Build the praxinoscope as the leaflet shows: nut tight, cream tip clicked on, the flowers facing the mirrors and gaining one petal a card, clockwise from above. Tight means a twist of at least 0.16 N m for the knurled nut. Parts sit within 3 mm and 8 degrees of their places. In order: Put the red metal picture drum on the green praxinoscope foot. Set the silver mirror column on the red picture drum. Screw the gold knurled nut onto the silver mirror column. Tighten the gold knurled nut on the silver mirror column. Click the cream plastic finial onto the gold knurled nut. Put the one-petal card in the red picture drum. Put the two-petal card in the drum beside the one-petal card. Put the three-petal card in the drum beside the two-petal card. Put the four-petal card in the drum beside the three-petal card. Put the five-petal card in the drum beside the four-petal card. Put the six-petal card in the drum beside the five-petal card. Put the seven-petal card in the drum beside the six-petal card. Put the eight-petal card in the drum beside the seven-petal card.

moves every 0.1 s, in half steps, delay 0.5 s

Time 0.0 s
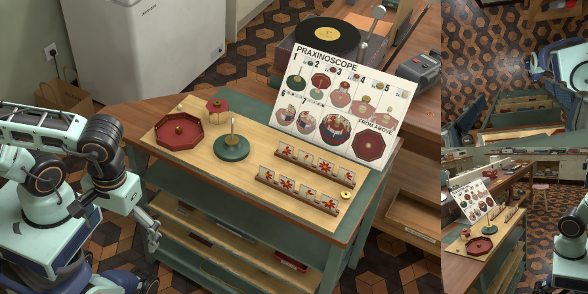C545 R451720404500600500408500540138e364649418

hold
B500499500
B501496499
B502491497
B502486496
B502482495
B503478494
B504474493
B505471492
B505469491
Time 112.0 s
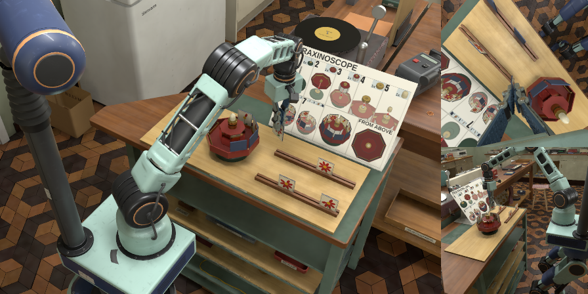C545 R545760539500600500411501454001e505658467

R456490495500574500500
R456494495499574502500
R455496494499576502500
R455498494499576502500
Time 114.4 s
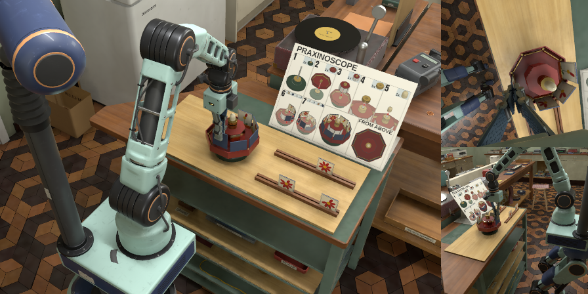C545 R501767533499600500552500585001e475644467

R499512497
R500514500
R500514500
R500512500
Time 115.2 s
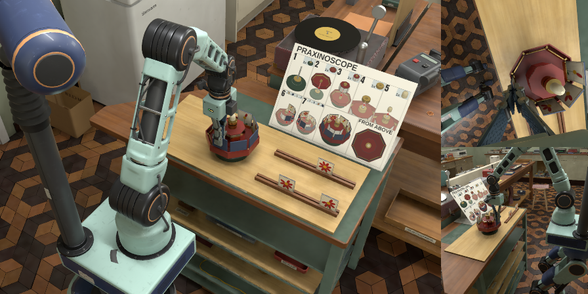C545 R501772532500600500552500586001e476645469

hold
R500500500500500500510
hold
hold
hold
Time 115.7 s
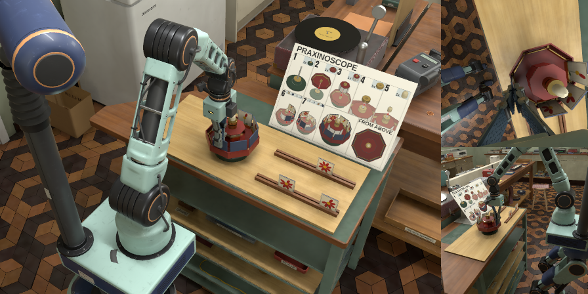C545 R501774532500600501552499586001e476646470

hold
hold
R500476500
R504452498500500500506
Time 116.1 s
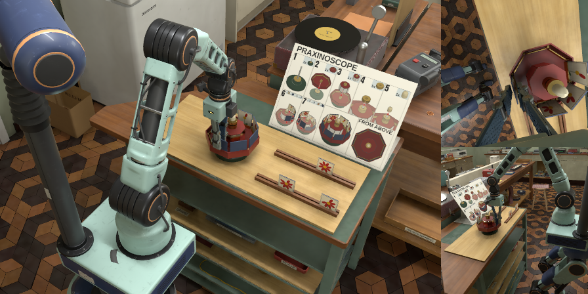C545 R501774532500600501552499586016e476646470

R531448483
R560460465
R581478452
R589492447
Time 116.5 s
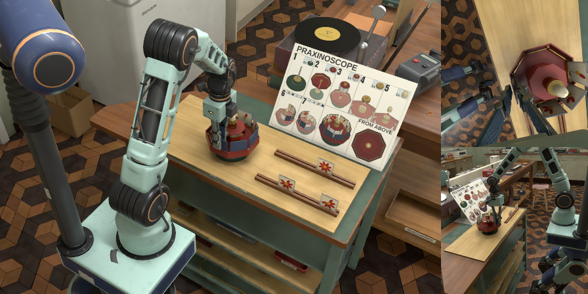C545 R501774532500600501552499586016e476646470

R589506447
R591510447
R591512447
R589512447
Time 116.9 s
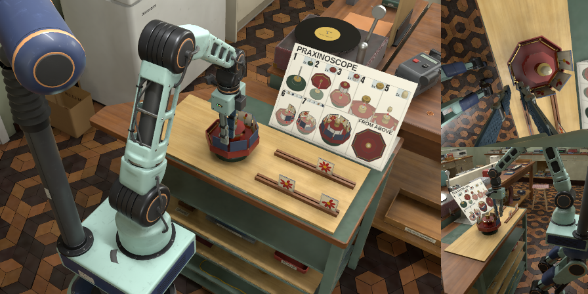C545 R509763527500600501552499586022e475643464

R589516447
R588516449
R588518449e548520493
R586520448e552522491
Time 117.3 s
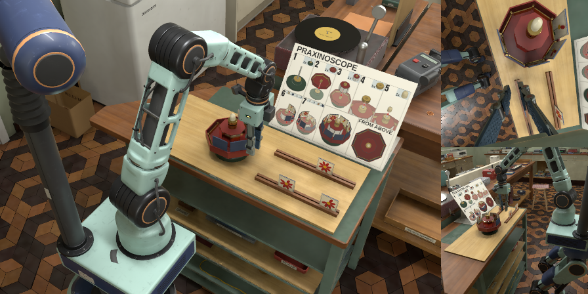C545 R529764516500600501552500586022e481644461

R586522448499502497500e551524492
R586522448
R586524448
R585528450
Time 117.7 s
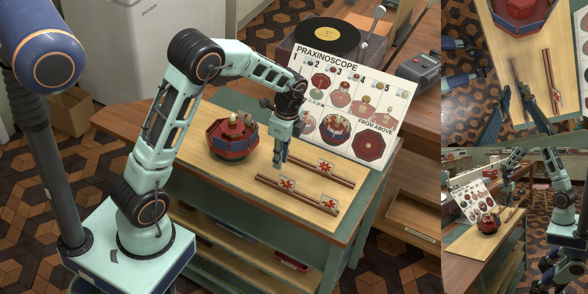C545 R548768505499600501552500585022e490647461

R574536457
R561542464
R534546481
R513544494
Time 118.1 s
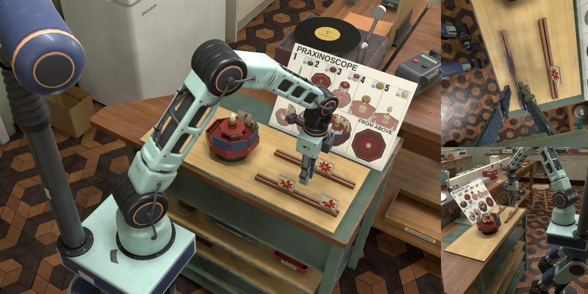C545 R567772493500600500553500585022e501652459

R500528500
R498512499
hold
R499500502
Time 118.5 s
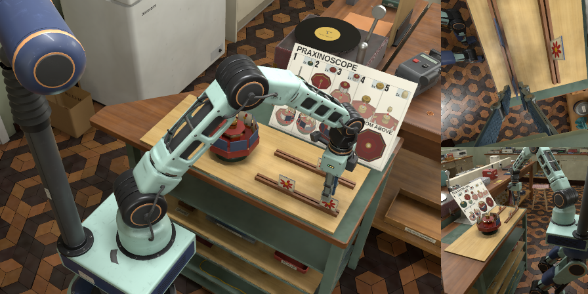C545 R582780485500600500553500585022e513660458

hold
hold
R500500500500500500478
hold
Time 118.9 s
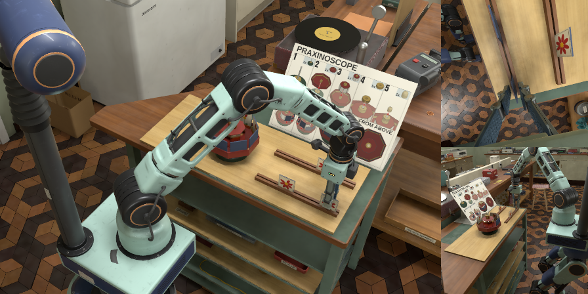C545 R582786484500600500553500585022e516663458

hold
hold
hold
hold
hold
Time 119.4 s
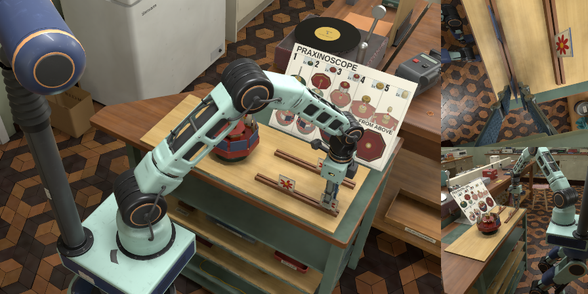C545 R582786485501600500553499585021e516663459

hold
R496472502500496500500
R488444509500490500500
R463428527500472500500
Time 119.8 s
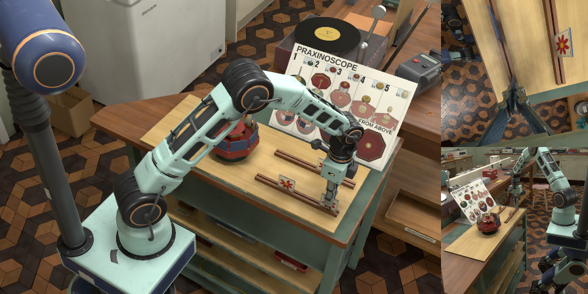C545 R582786485501600500553499585001e516663459

R438430543499454502500
R423438552499444502500
R418446554499438502500
R414456556499434502500
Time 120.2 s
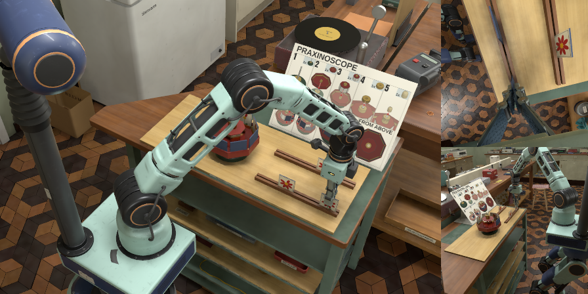C545 R582785485500600500552500585001e515662458

R413458558500434500500
R412462560500434500500
R412466560499434502500
R411470562499432502500e469486494
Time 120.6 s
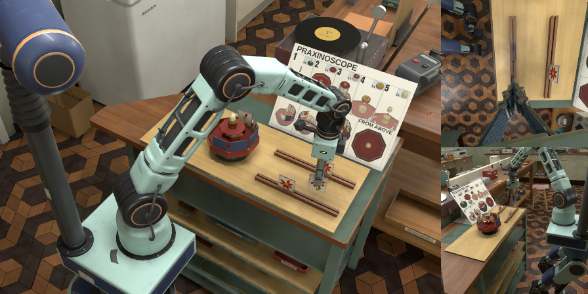C545 R570769493501600500524499597001e504653457

R411472562501432503500
R410474559501432503500
R410476563499432502500
R407480564500430500500
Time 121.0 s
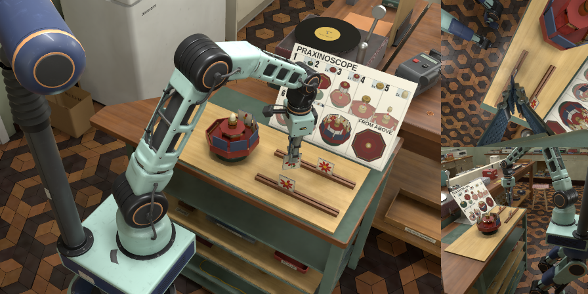C545 R551760505502600500475500597001e492646455

R408486562500430500500
R409490560502432501500
R410496563501432503500
R410508563499430502500
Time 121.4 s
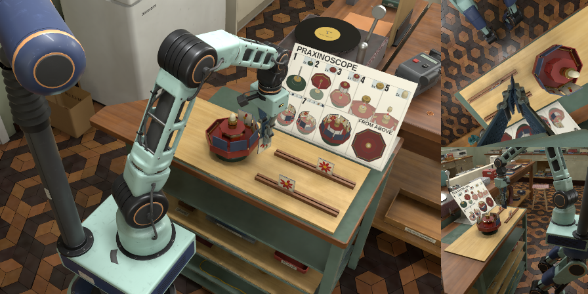C545 R534754516501600500435500576001e485643455

R415524559500434500500
R438546543502454501500
R463564524502474501500
R485566510502488501500
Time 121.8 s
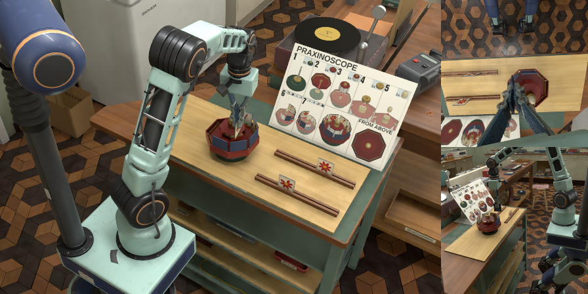C545 R512750531501600500404501527001e481643457

R499552502
R501532498
R500514500
R500504500
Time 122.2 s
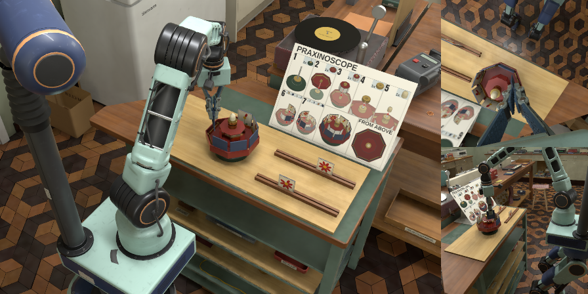C545 R494755543501600500402501481001e482646465

hold
hold
hold
R498508499
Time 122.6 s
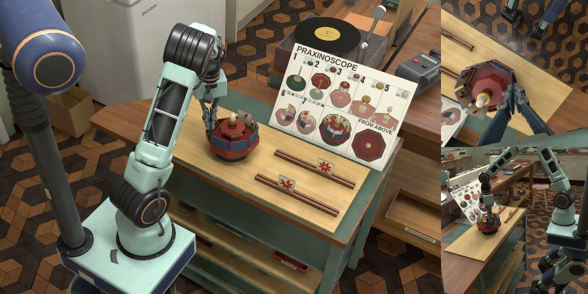C545 R493766544500600501403500476001e486649470

R497516501
R497518501
R496512500e511506504
R497512498e511506504
R500514500e505506507
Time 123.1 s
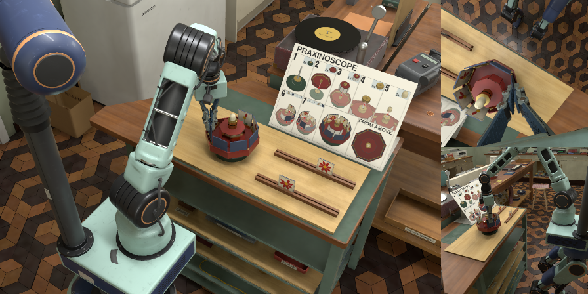C545 R493767544500600501403500476001e486649470

R500514500
R500512500
R502508501
hold
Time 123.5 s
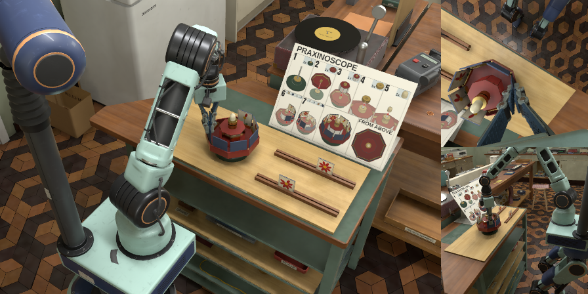C545 R492770544500600500403500476001e487650472

hold
hold
R501500498500500500510
hold
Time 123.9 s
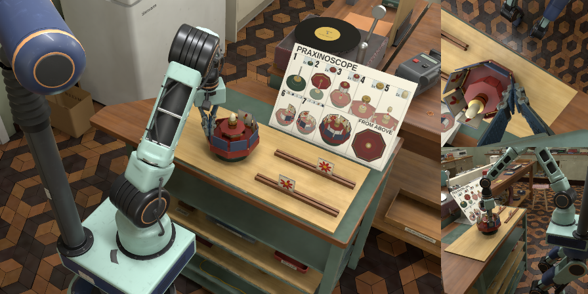C545 R492773544500600501403500476001e488651473

hold
hold
hold
hold
